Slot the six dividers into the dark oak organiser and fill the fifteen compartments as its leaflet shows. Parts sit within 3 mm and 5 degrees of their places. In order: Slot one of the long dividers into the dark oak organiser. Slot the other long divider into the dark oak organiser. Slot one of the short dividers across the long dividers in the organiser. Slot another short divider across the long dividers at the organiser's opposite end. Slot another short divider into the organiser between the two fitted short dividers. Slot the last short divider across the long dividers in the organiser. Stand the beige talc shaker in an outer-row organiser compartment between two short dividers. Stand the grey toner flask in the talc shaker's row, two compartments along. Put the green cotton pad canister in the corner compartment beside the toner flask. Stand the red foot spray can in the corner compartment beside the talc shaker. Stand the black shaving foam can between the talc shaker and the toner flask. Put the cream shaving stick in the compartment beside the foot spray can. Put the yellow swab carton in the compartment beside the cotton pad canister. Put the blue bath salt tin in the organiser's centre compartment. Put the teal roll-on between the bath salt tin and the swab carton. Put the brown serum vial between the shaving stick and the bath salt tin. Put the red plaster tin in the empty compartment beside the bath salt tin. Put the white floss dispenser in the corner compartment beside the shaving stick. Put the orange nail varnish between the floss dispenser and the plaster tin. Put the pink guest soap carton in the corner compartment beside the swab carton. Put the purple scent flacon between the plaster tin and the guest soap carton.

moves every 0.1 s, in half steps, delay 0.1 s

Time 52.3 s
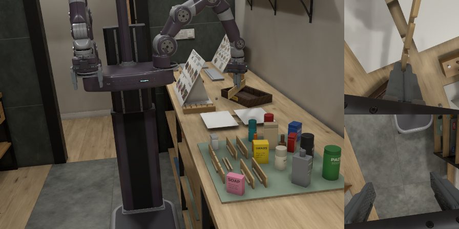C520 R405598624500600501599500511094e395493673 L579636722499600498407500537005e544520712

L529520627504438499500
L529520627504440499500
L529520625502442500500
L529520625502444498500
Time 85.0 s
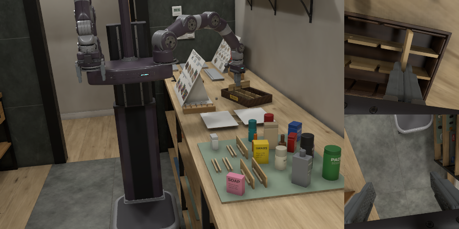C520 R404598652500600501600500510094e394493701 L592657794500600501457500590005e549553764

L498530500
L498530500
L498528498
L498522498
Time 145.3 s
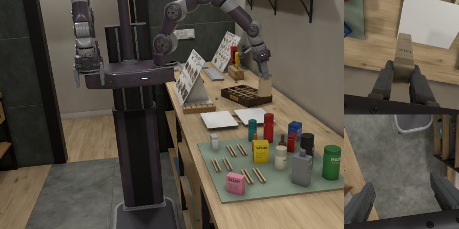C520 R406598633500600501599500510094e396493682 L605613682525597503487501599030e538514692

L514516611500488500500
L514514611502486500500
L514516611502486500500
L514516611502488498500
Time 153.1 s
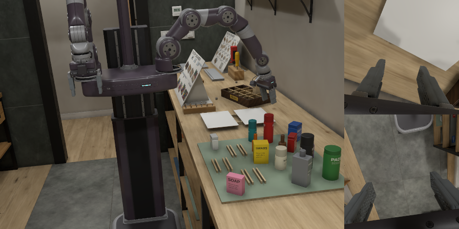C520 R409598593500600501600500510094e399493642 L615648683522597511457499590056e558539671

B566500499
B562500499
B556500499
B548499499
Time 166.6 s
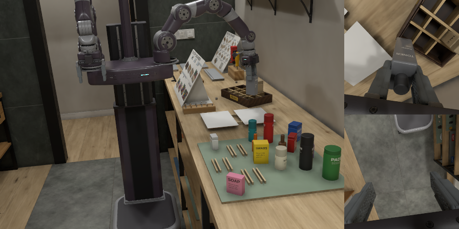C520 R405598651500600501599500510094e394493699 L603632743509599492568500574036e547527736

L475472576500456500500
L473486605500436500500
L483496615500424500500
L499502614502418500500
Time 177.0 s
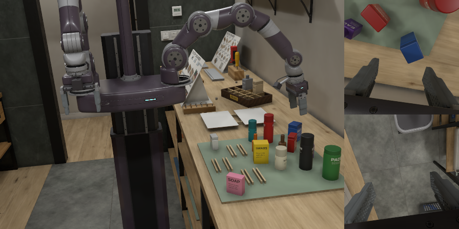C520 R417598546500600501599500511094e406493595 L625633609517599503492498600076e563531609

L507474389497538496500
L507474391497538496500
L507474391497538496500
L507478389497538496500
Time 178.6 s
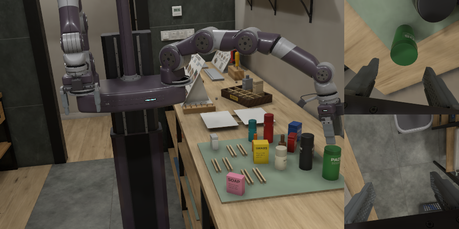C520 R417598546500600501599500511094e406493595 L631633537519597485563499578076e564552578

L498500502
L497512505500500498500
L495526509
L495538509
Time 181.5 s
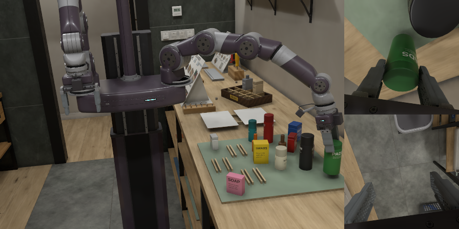C520 R417598546500600501599500511094e406493595 L632640542520597484563499577055e565554580

L515430573
L506434580
L492436583500500500500
L480438581
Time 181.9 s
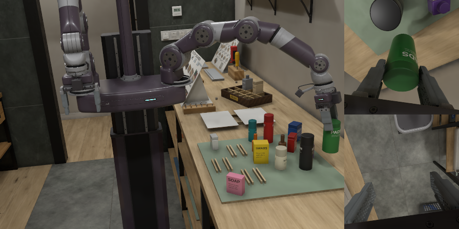C520 R417598546500600501599500511094e406493595 L634626558520597484563500578055e564539590

L472444580
L468456581
L468478583
L472496580
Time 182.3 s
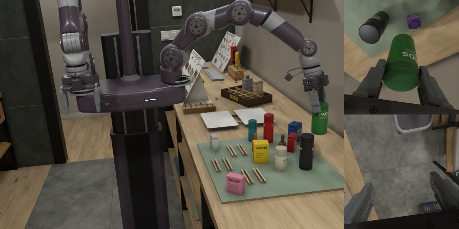C520 R416598546500600501599500511094e406493595 L628617575521596484563499577055e559526599

L482512560
L490520536
L495516517
hold
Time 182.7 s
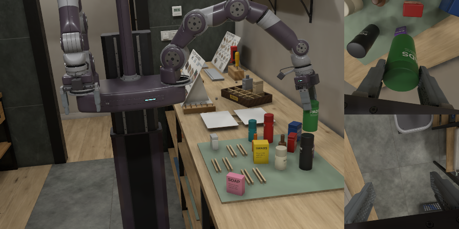C520 R417598546500600501599500511094e406493595 L626621584520597484563500577055e559525604

hold
hold
hold
L498498500 B496500500
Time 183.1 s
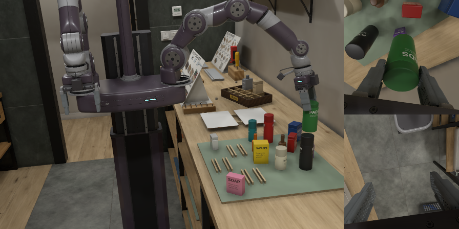C520 R417598546500600501599500511094e406493595 L626621584520597484563499577055e559525604

B488500500
B479500500
B471500499
B462500499
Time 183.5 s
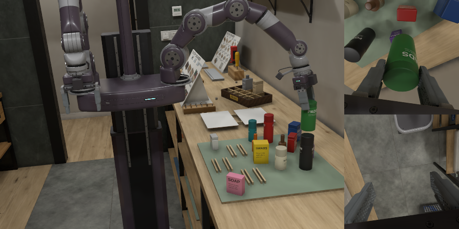C520 R416598553500600501599500511094e405493603 L625621591520597485563499577055e558525612

B455500499
B449500500
B443500500
B438500499
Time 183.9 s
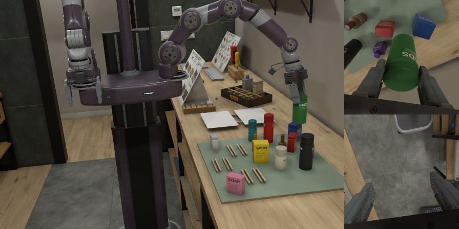C520 R413598575500600501599500511094e403493624 L623621612520597484563499577055e555525633

B433500499
B430500499
B428500499
B428500499
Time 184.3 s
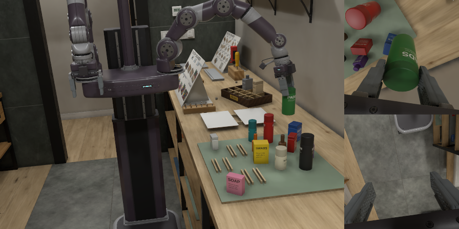C520 R410598604500600501599500511094e400493653 L619621641520597484564499577055e552525661

B428500499
B429500499
B432499499
B436499499
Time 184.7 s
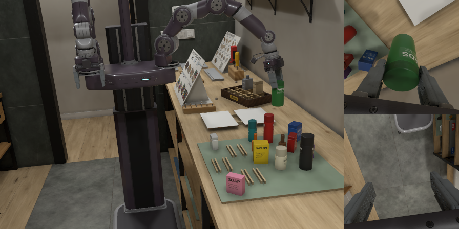C520 R406598635500600501599500510094e396493683 L616621671520597484564500577055e549525691

B441500500
B445500500
B452500499
B459500499
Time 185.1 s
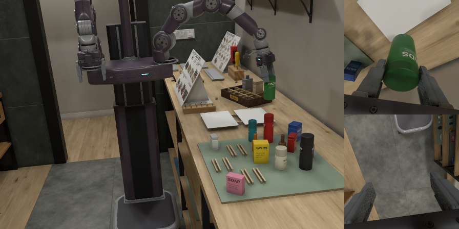C520 R404598658500600501599500510094e394493707 L613621694520597484564500577055e546526714

B467500500
B475500500
B484500500
B492500500
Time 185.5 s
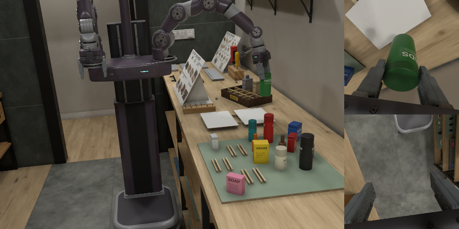C520 R402598670500600501599500510094e392493718 L612621705520597484564500577055e545525725

hold
hold
hold
hold
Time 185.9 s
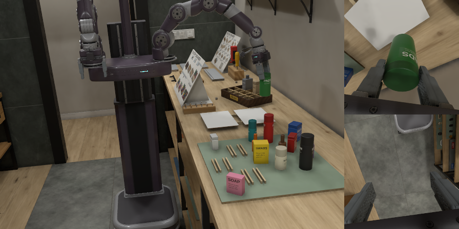C520 R402598669500600501599500510094e392493719 L612621705520597484564499577055e545525726

hold
hold
hold
hold
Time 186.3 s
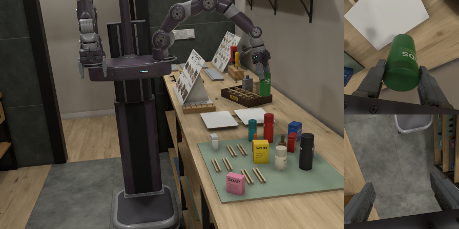C520 R402598670500600501599500510094e392493719 L612621705520597484564499577055e545525726

L496478521
L492458546
L490458575500498500500
L488470598
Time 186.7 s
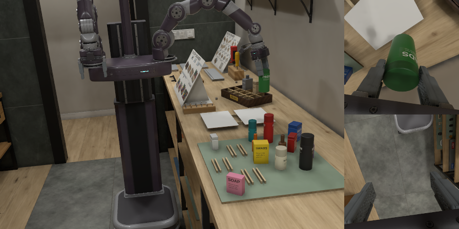C520 R402598669500600501599500510094e392493719 L611615714520597484564499577055e542521731

L486478610500496502500
L487482612
L487486612502496500500
L487486612
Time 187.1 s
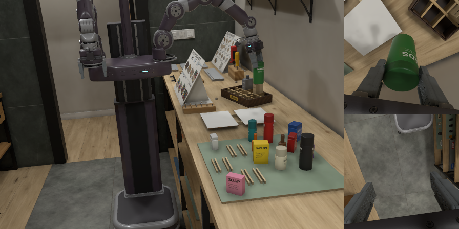C520 R402598670500600501599500510094e392493719 L609611737521597484562500579055e539517743

L484484611500496500500
L485484613500496502500
L487484612
L489486612502496500500
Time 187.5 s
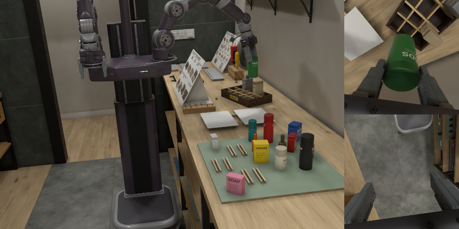C520 R402598670500600501599500510094e392493719 L606608761520597485560500580055e537517754

L489486612502496500500
L487484612502496500500
L487490612
L488496610502496500500
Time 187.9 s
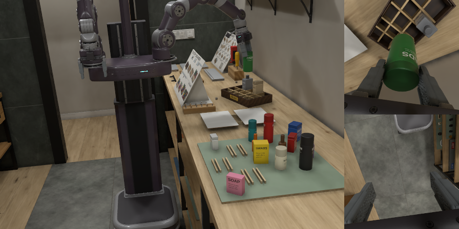C520 R402598670500600501599500510094e392493719 L604606785521597485558500581055e536519765

L489510602
L489526592
L492556567502498500500
L496582543
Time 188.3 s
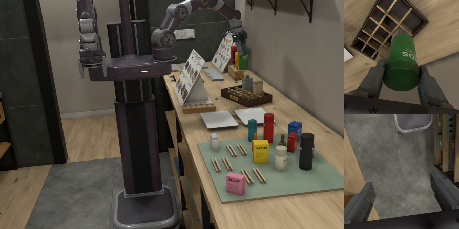C520 R402598670500600501599500510094e392493719 L602612804521597486557500582055e538528776

L496594523
Re500502500 L496592509e520548521
L496576503
L498556500
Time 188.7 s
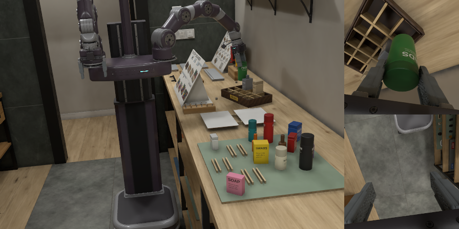C520 R402598670500600501599500510094e392493719 L601631808521597486557500582055e542539781

L498528500
L498508498
hold
hold
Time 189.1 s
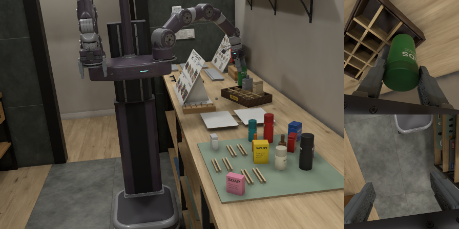C520 R402598670500600501599500510094e392493719 L601635808521597487556499583055e543541782

hold
hold
L499498496
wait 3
L498506498
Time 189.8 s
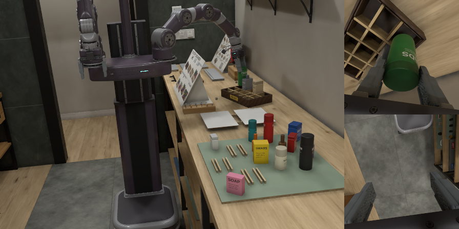C520 R402598670500600501599500510094e392493719 L602635808521597487557499583055e543541781

L496518501502498502500
L496526501
L498528498
L498530498
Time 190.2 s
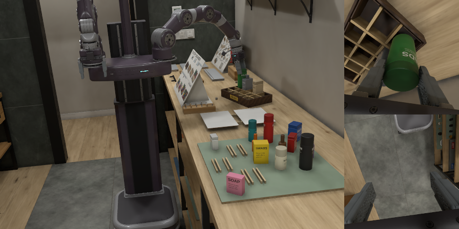C520 R402598670500600501599500510094e392493719 L601640808520597488556499583055e544545782

L498532498
L498528498
L497524496
L497518496
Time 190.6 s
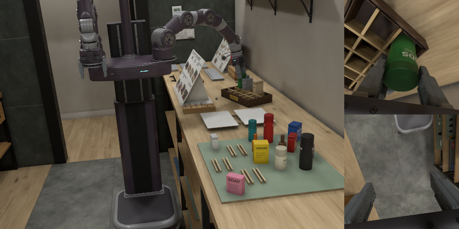C520 R402598670500600501599500510094e392493719 L601647808520597488556499583055e545549783

L498514498
hold
hold
hold
L498500498500500500513
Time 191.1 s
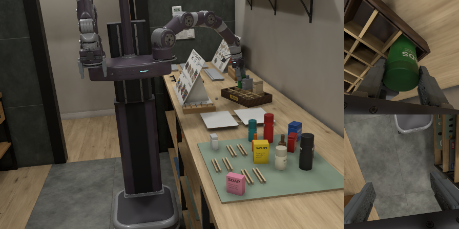C520 R402598670500600501600500510094e392493719 L601649808520597487556499583055e545551783

hold
hold
hold
hold
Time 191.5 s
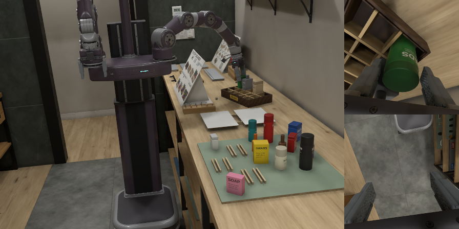C520 R402598670500600501599500510094e392493719 L601649808520597487556499583068e545551783

hold
L500466498
L499436494
L498420476500502500500
L495422454
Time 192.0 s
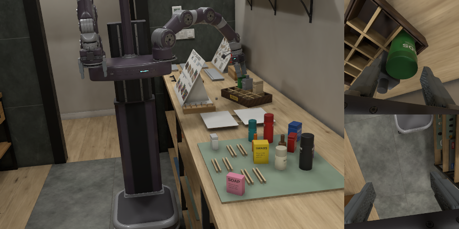C520 R402598670500600501599500510094e392493719 L601639806521597487556499583068e543543781

L496432425500504500500
L496448403
L496470391498506500500
L495486385498506498500
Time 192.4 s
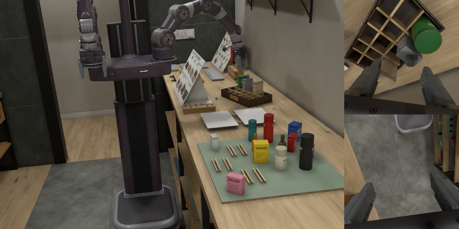C520 R402598670500600501599500510094e392493719 L601628788521597487558498581068e541529770

L494492383498506498500
L494494383498506498500
L495496385496508499500
L492496383496508499500
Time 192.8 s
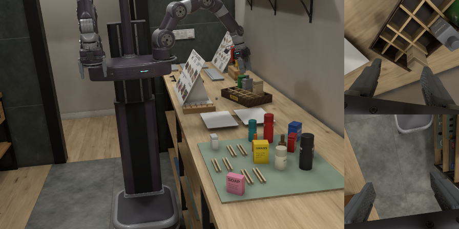C520 R402598670500600501599500510094e392493719 L600627764522597485562498579068e541523757

L494496383498508498500
L494496383498508498500
L494496383496506499500
L494496383496506499500
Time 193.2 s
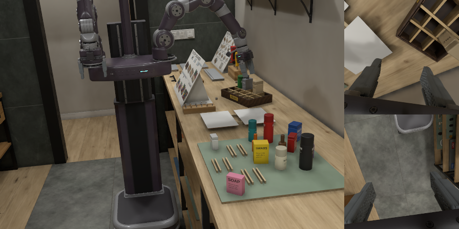C520 R402598670500600501599500510094e392493719 L600627740522596483566498576068e540521745

L495496385498508498500
L493496385498508498500
L495496385496508499500
L494496383496508499500
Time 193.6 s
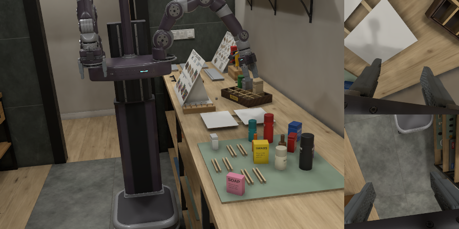C520 R402598670500600501599500510094e392493719 L599627716522596481569499572068e540520732

L494496383497508496500
L496494383497508496500
L495496385496508499500
L495496385496508499500
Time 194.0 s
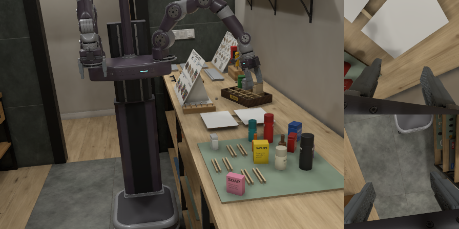C520 R402598670500600501599500510094e392493719 L598626691522595478573498568068e540522720

L494496383495506497500
L495496385495506497500
L495496385496508499500
L495496385498508498500
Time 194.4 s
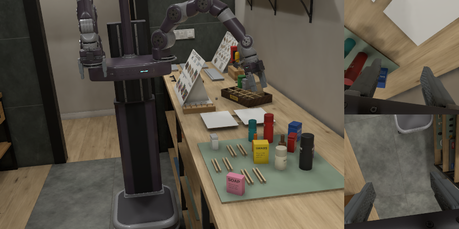C520 R402598669500600501599500510094e392493719 L598626667522594476576499565068e539526707

L495494385497506496500
L494494383495506497500
L495496385496506499500
L493498387496506499500
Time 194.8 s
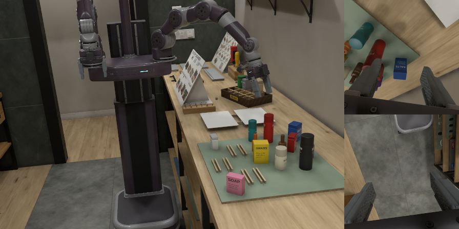C520 R402598669500600501599500510094e392493719 L597626642522594474579499561068e538535695

L494504391496506499500
L494510401
L495520428497502496500
L496526458497502496500
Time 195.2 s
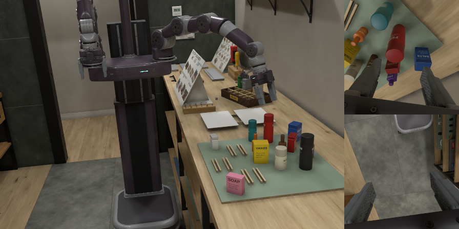C520 R402598669500600501599500510094e392493719 L596628622522594472581499559068e538549684

L498516480
L499504494
hold
hold
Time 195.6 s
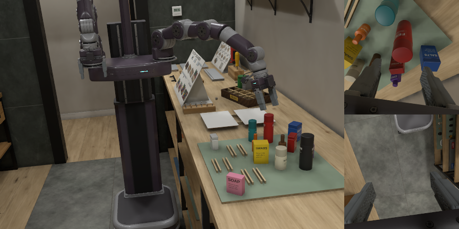C520 R402598670500600501599500510094e392493719 L596631620522593471581499559068e538553683

hold
hold
L496496503
L497496505
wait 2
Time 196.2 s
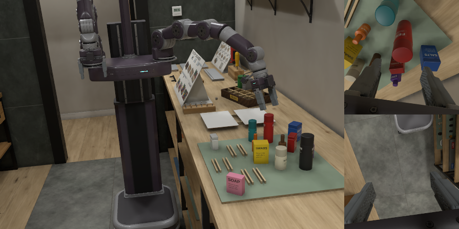C520 R402598669500600501599500510094e392493719 L596631620522593471581499559068e538553683

hold
L496510501
L494526501500502502500
L494536503
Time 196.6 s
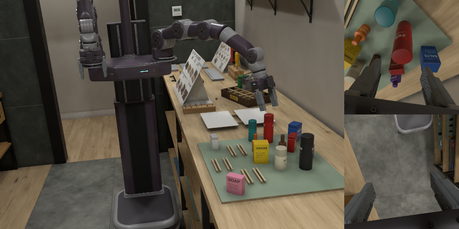C520 R402598669500600501599500510094e392493719 L596634620521593471581499558068e538555683

L498538502
L498538502
L496532503
L496522503
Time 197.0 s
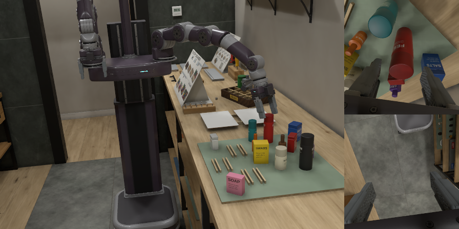C520 R402598669500600501599500510094e392493719 L596642620521593471581500558068e539561682

L496516503
L498506500
hold
hold
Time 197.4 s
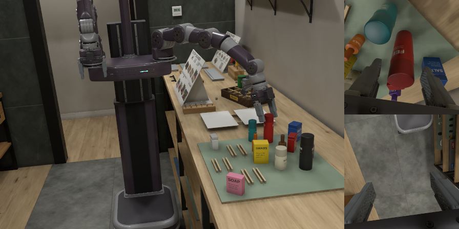C520 R402598669500600501599500510094e392493719 L596644620521593471581499558068e539563682

hold
hold
hold
L497496505
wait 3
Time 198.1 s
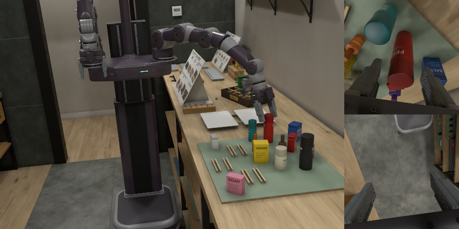C520 R402598669500600501599500510094e392493719 L596644620521593471581499558068e539563682

L498496500498500500468
hold
hold
hold
hold
